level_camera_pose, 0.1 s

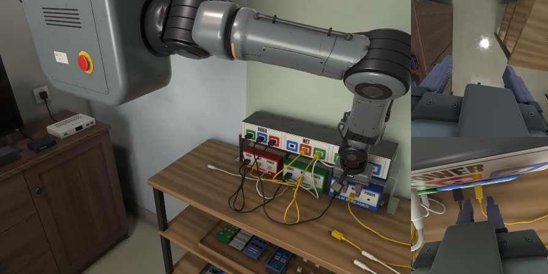R 419 621 804, 24 92 32, 81 -1 -59, 27. L -325 345 1288, 0 100 0, 80 0 -60, 94. Base. Camera 704, -2 46 89, 100 5 0
R605655451524592532581499441027 L419586572500600500580500440094 B500500500

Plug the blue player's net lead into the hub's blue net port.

R602646447520592535587499451027
